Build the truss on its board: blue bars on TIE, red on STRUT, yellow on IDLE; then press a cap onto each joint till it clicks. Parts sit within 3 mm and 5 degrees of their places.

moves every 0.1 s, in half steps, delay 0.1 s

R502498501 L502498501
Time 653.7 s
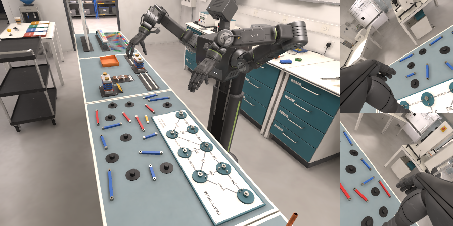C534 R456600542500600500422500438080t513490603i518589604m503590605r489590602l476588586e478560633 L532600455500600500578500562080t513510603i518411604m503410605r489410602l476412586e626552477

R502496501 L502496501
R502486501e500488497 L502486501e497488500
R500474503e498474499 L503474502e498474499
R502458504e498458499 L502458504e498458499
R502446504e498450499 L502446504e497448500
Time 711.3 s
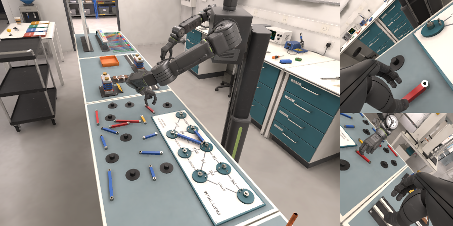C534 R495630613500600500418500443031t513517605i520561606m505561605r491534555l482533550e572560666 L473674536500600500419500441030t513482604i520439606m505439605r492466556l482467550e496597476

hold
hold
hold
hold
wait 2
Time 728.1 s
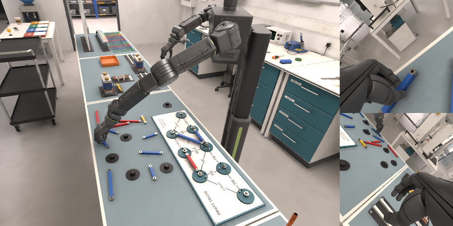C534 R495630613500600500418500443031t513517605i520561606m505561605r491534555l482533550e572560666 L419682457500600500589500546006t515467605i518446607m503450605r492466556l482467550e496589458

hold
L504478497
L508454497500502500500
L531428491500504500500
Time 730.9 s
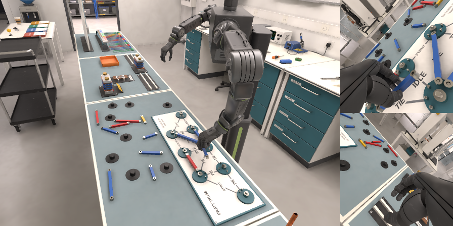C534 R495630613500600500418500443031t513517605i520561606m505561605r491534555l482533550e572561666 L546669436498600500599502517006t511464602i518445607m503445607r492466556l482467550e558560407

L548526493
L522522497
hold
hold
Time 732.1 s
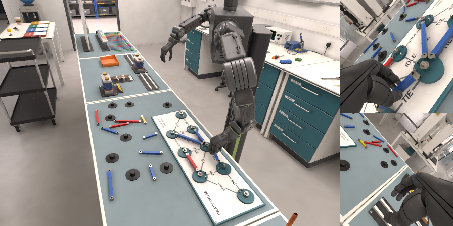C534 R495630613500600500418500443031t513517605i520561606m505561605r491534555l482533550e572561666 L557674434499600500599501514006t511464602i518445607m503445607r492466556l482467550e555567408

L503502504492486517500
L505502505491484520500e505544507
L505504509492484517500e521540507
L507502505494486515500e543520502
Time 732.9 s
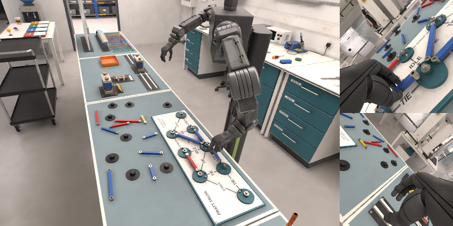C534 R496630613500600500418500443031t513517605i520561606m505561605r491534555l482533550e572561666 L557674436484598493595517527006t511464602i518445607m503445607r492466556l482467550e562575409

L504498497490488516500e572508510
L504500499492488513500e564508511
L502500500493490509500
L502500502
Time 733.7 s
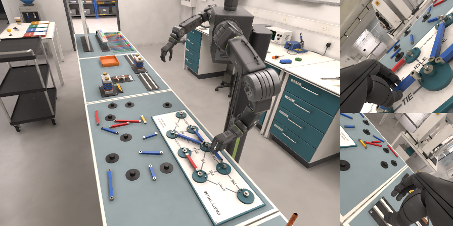C534 R496630613500600500418500443031t513517605i520561606m505561605r491534555l482533550e572561666 L557674436476596485590528534006t511464602i518445607m503445607r492466556l482467550e576577411

L500502500
L500504500498500502500
L500508500
L502508500
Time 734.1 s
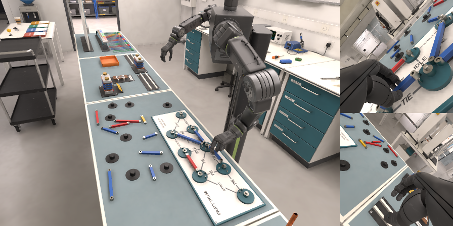C534 R496630613500600500418500443031t513517605i520561606m505561605r491534555l482533550e572561666 L557675436475596484589529534006t511464602i518445607m503445607r492466556l482467550e577577411

L502510500
L500514500
L500518500
L500518500
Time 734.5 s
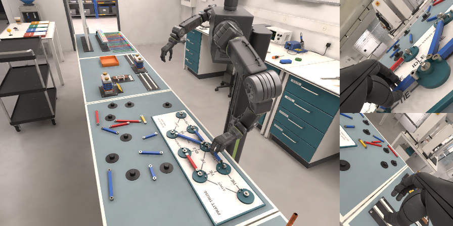C534 R496630613500600500418500443031t513517605i520561606m505561605r491534555l482533550e572561666 L557677436475595484589529534006t510464602i518445607m503445607r492466556l482467550e578579412

L500514500
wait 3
Lt500491496i500503499m500507497
L500500500t500501500i500501500m500501500
Li500499500m500499500
Lt500502500i500498500m500499500
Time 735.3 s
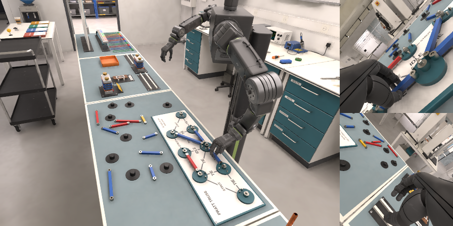C534 R496630613500600500418500443031t513517605i520561606m505561605r491534555l482533550e572561666 L557679436475595484589529534007t510464602i518444607m503444607r492466556l482467550e580581413

L500498498t500502500i499498500m500498500
L500494498t500502500i499497500m500497500
L500478498502500498500t501512501i500494499m501493499
L493460495t502514501i501496498m502495498
R500500500 L467450479503504495500t502512501i502498498m502498498
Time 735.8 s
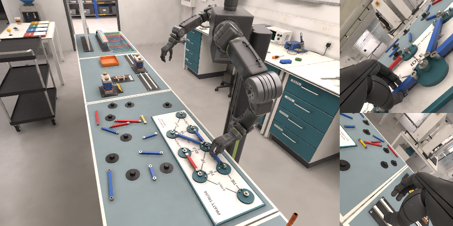C534 R496630613500600500418500443031t513517605i520561606m505561605r491534555l482533550e572561666 L557678436475596484589529534016t510469603i517440607m503440607r492466556l482467550e579580412

L434450461505506493500t501507501i502500499m501501499
L405460445506508489500i501501500
L394466436508510487500
Re500500502 L398454438508510485500e375402502
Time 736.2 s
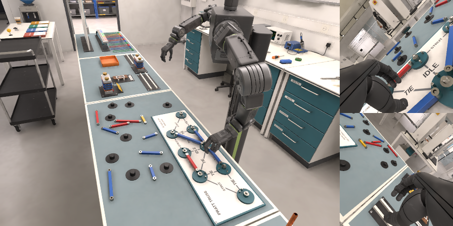C534 R496630613500600500418500443031t513517605i520561606m505561605r491534555l482533550e572561666 L551670432478597487591525533030t512481604i519438605m505438605r492466556l482467550e564569408

L409430442508510485500t501500500e383382515
L424404448506508485500e391360530
L435392457508510485500e406356546
L442392464506510485500e462352546
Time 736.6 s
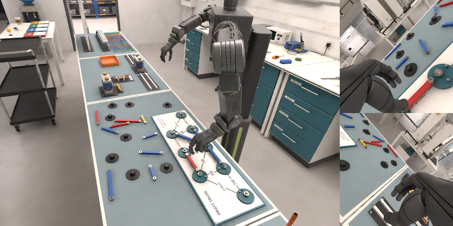C534 R495630612500600500418500443031t513517605i520561606m505561605r491534555l482533550e572561666 L532659420488599494595514527030t512482604i519439605m505439605r492466556l482467550e543550410

L445396468506510487500e539354535
L453402468505506489500e599370526
L459410470505506491500e624398520
L468428474505504493500e612432518
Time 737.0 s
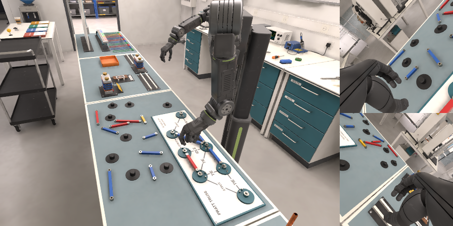C534 R495630613500600500418500443031t513517605i520561606m505561605r491534555l482533550e572561666 L522641414496600498597504522030t513482604i519439605m505439605r492466556l482467550e543525416

L475444481e585460514
L484466490e550480509
Le523492505
hold
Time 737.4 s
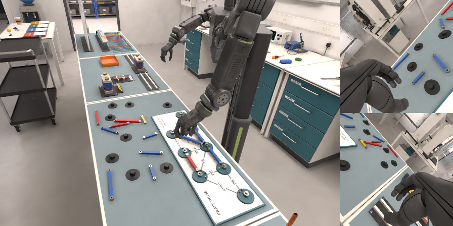C534 R496630613500600500418500443031t513517605i520561606m505561605r491534555l482533550e572561666 L517630411499600500598501521030t513482604i519439605m505439605r492466556l482467550e559516419

hold
hold
hold
B500501503
B501503511
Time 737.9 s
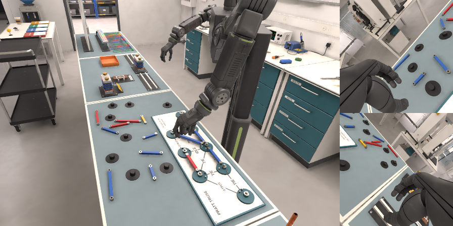C534 R495630613500600500418500443031t513517605i520561606m505561605r491534555l482533550e572561666 L517630411499600500598501521030t513482604i519439605m505439605r492466556l482467550e560516419

B502506521
B502510531
B502513541
B503515550
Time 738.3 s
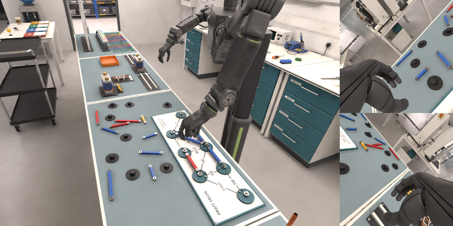C534 R491630606500600499421500439031t513517605i520561606m505561605r491534555l482533550e564561663 L523630406499600500597501526030t513482604i519439605m505439605r492466556l482467550e565516416

B503517558
L502500498 B503520565
B503522571
B504523577
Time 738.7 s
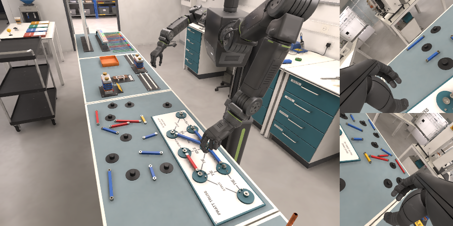C534 R479630583500600500432500427031t513517605i520561606m505561605r491534555l482533550e542561651 L543630390499600500591501541030t513482604i519439605m505439605r492466556l482467550e583516408

B504524581
B504526584
B504526584
B504526585
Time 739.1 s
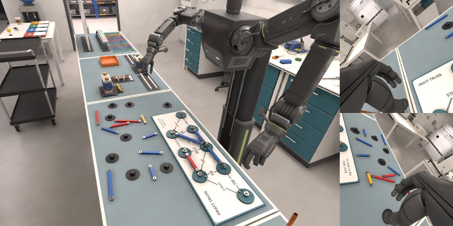C534 R469630553500600500448500415031t513517605i520561606m505561605r491534555l482533550e515561629 L570630376499600500581501558030t513482604i519439605m505439605r492466556l482467550e610516401

B504525584
B504525582
B504524577
B504522573
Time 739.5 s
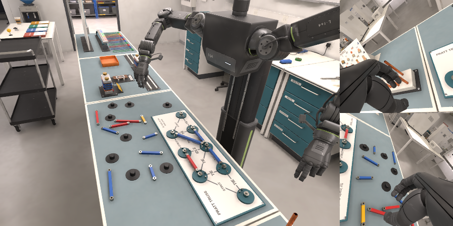C534 R467630509500600500473500404031t513517605i520561606m505561605r491534555l482533550e492561599 L611630367499600500563501578030t513482604i519439605m505439605r492466556l482467550e639516401

B503520567
B503518560
B503516551
B503513543
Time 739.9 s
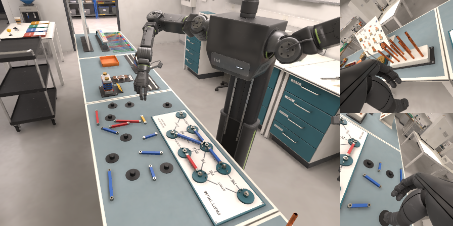C534 R472630478500600500492500400031t513517605i520561606m505561605r491534555l482533550e480561572 L641630366499600500546501589030t513482604i519439605m505439605r492466556l482467550e662516406

B502510534
B501507524
B501504513
hold
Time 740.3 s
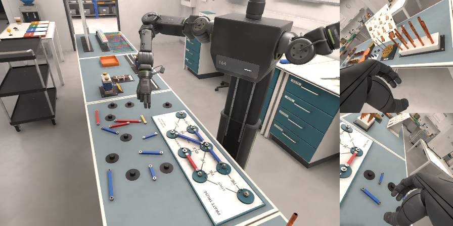C534 R477630463500600500502500400031t513517605i520561606m505561605r491534555l482533550e475561556 L657630369499600500537501593030t513482604i519439605m505439605r492466556l482467550e674516410

hold
hold
hold
hold
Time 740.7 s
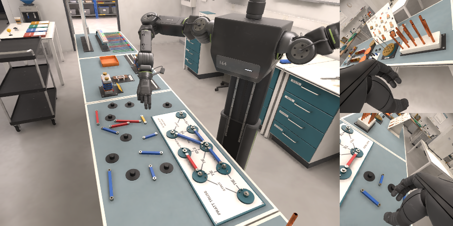C534 R477630462500600500503500400031t513517605i520561606m505561605r491534555l482533550e475561555 L658630369499600499536501593030t513482604i519439605m505439605r492466556l482467550e675516410

hold
R485506510500506500500 L481508506500502500500e502508493
R465516523500512500500 L457518511500506500500e501518483
R435530541500524500500 L424534519500510500500e502534469
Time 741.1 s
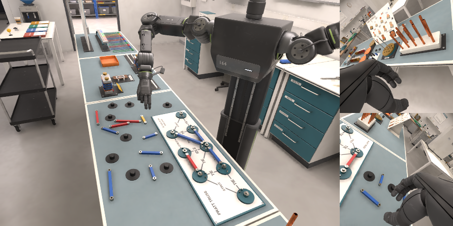C534 R477630462500600500502500400031t513517605i520561606m505561605r491534555l482533550e475561555 L658630369499600499536501593030t513482604i519439605m505439605r492466556l482467550e675516410

R413542553500532500500 L399544525500512500500
R400548562500540500500 L383552528500514500500
R395550563500544500500 L378554530500516500500
R395548563501546502500 L376556529500518500500
